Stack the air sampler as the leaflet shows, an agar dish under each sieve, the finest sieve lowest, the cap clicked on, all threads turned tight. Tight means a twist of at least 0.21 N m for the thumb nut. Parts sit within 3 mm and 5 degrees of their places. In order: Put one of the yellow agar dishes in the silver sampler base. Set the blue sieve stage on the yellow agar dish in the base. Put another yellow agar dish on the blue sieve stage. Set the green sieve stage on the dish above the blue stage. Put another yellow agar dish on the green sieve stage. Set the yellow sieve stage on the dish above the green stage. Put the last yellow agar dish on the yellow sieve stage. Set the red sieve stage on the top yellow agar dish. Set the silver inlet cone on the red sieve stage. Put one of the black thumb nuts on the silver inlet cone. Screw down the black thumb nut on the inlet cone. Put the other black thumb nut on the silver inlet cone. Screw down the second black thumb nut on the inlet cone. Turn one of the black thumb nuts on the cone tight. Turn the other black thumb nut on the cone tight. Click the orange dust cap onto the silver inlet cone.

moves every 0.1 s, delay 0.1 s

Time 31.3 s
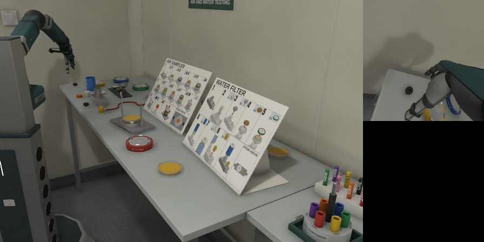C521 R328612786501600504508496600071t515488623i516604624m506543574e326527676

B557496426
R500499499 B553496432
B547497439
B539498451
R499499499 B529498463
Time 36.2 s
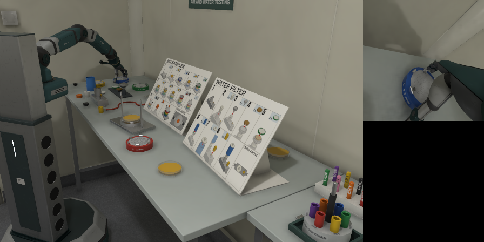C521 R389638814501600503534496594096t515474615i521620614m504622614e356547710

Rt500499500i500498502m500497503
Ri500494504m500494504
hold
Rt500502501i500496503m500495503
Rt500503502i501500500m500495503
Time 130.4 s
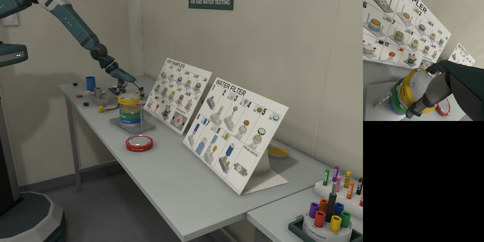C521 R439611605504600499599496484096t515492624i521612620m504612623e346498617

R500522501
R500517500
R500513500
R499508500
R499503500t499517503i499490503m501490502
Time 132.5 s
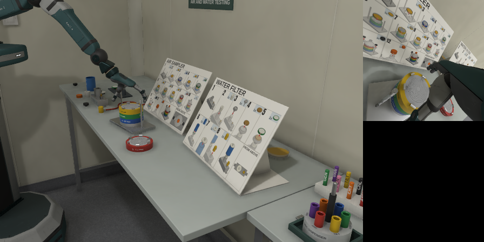C521 R438608604505600499598495483096t515472614i521621614m504623615e345495616

R473467470499504502500t500503502m500498501
R466476465499505502500t501509504i500494503m500496501
R461483464498505501500t500501500i500499500m500499500
R458488464498506501500t500504502i500496502m500497502
R457492464499506501500t500496499i500500501m500498503
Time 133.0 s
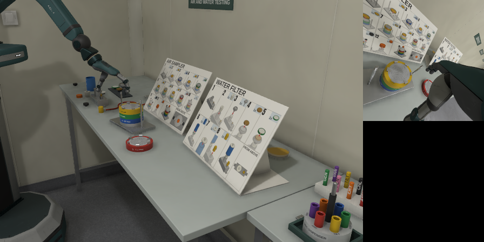C521 R420595587503600496597496475096t515478617i521616617m504619617e333478610

R456494464499507502500t500501501i500499502m500496503
R456494464499507502500t500502501i500502499m500501500
R456495464498507502500t500508503i500496502m500497501
R456495463498507502500t500501501i500497502m500497502
R457494462499508502500t500502501i500497502m500498501
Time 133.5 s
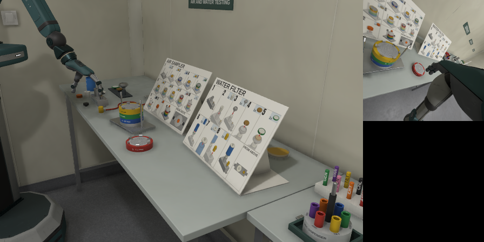C521 R396592569500600493593497463096t515482619i521614619m504615620e321469603

R458494461499509501500t500509503i500493502m500496501
R458494461499509501500t500501501i500496502m500496503
R458494461499509502500t500499501
R458494460499509502500t500499501i500501501m500497503
R458493460499509502500m500499500
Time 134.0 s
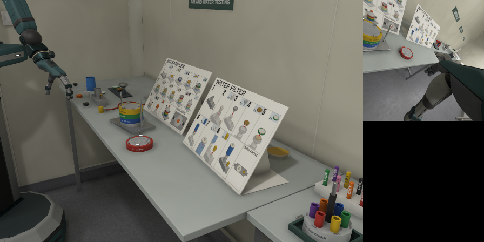C521 R375589549497600492585498448096t515483621i521610622m504610623e311464597

R458493461499509502500t501509503i500496502m500496501
R459494464499509502500t501503501i500497502m500498501
R462494466499508502500t500505502i500497501m500499501
R468495471499507501500t500499500i500498501m500499501
R474496477499506501500t500504501i500497501
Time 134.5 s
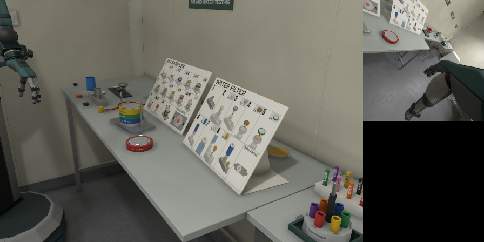C521 R355586532493599491576500435096t515489623i521606624m504608625e301462592

R484498487t500499500i501500500m499500500
R493499495m500499500
Rt500497499i500501500
R499500499
hold
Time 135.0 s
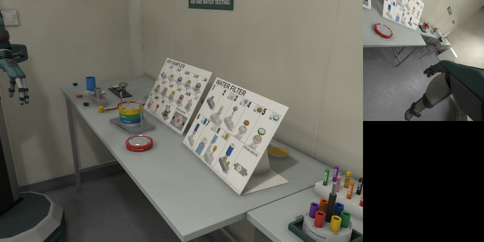C521 R351585529492599491574500433096t515488623i521606624m504606625e299461591

hold
R500498500
R500492500e500492500
R500484500e500484499
R500477500e500478500
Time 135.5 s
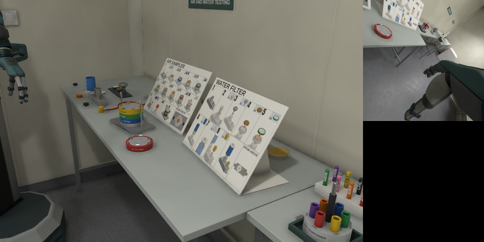C521 R351581528492599491574500433096t515488623i521606624m504606625e299458591

R500473500e498476503
R500476500e498477502
R500478500e500479500
R500479500e500479500
R500479500e500479500
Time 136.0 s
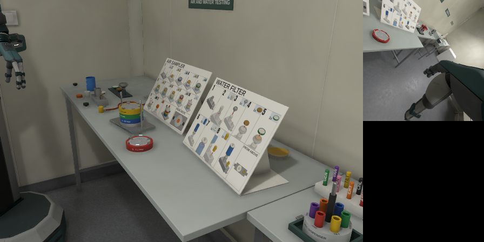C521 R351569528492599491574500433096t515488623i521606624m504606625e299446592

R500481500e501480499
R500485500e503482496
Re503490497
hold
hold
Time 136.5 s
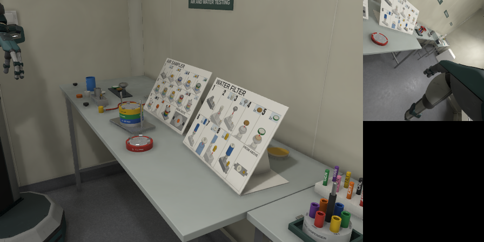C521 R351563528492599491574500433096t515488623i521606624m504606625e299439590

hold
hold
B500500500
B503500497
B511500490
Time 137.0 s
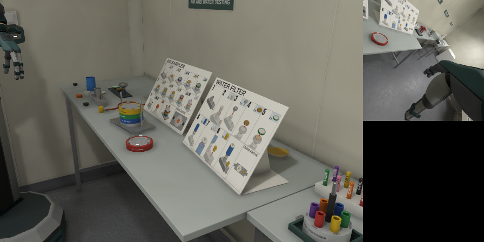C521 R351563528492599491574500432096t515488623i521606624m504606625e299439590

B520500484
B528500482
B536500478
R500500499 B544500471
B551500464
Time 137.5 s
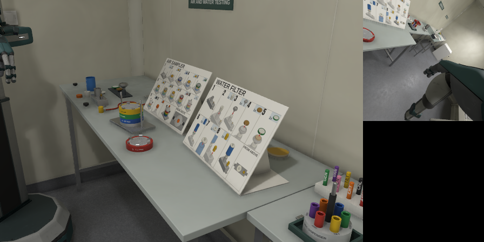C521 R353563511491599492565500424096t515488623i521606624m504606625e309439579

B556499456
R500500499 B561499449
B565499445
B569498441
B571498436
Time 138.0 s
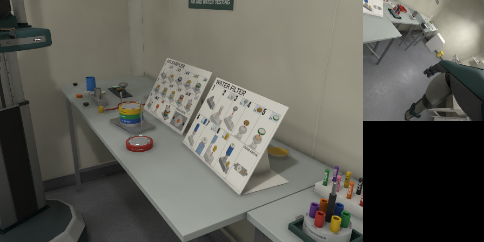C521 R357562480489599494549500413096t515488623i521606624m504606625e327439556

R500501498 B571497435
B571497434
B570497435
B567497438
B564497440
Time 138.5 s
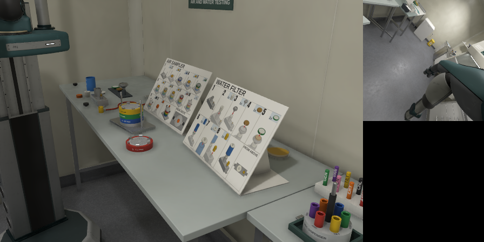C521 R352563445488599496527500404096t515488623i521606624m504606625e341439525

B559498445
B554498449
B548498454
B541499461
R500499501 B533499470
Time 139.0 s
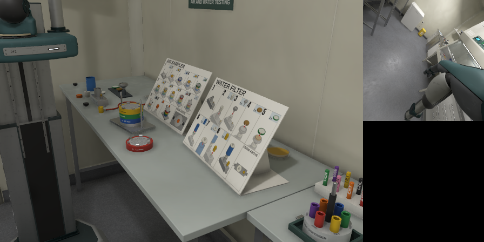C521 R343563419487599499510500400096t515488623i521606624m504606625e346439501

B525500477
B516500485
R500499502 B507500492
B503500499
B503500507
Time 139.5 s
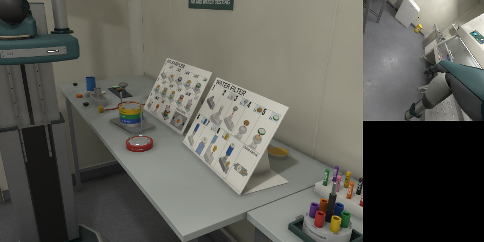C521 R340563413487599499505500400096t515488623i521606624m504606625e347439494

B506500515
R501501498 B510500522
R501501499 B514500529
B516501536
R501500500 B519501542
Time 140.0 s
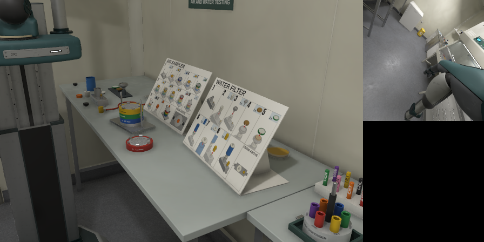C521 R355563408488599498514500401096t515488623i521606624m504606625e355439489

B522501547
B525501552
B527501559
B529502564
B531502568
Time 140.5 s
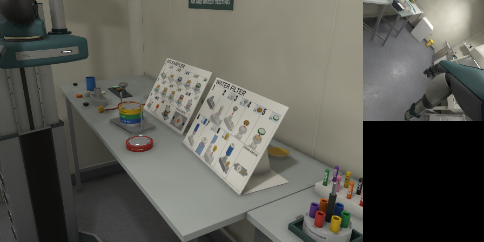C521 R392563402488599496534500406096t515488623i521606624m504606625e376439481

R501500501 B533502571
R501500500 B535503575
B537503579
B538503580
B538503582
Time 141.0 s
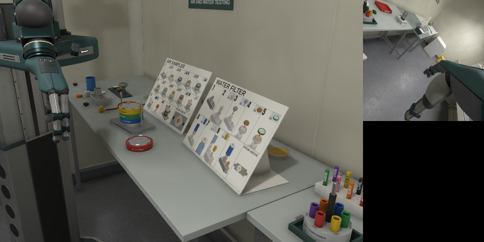C521 R445563406490599493559500419096t515488623i521606624m504606625e407439477

B539503585
B540503585
R501500501 B541504586
B540504587
B540504585
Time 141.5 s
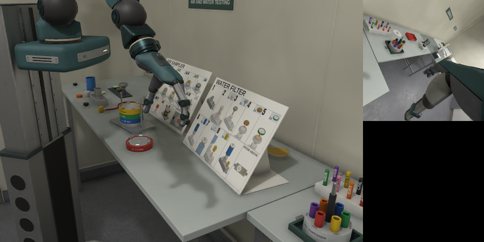C521 R501563428493599490582500442096t515488623i521606624m504606625e441439484

B539503582
B538503581
B537503580
B536503578
B535503574
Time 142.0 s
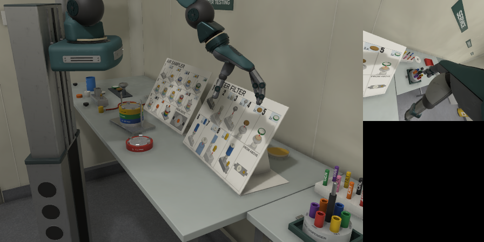C521 R544563464496599488595500469096t515488623i521606624m504606625e471439500

B533503570
B531503565
B529502560
B526502555
R500500500 B524502551
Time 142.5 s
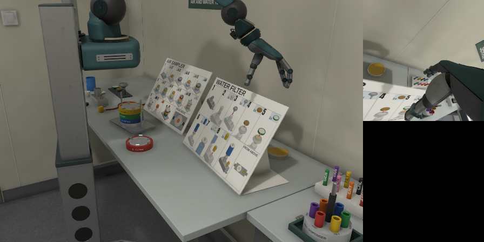C521 R569563501499599488600500493096t515488623i521606624m504606625e490439518

B521502546
B519502539
R499500499 B515501533
B512501527
B509501522
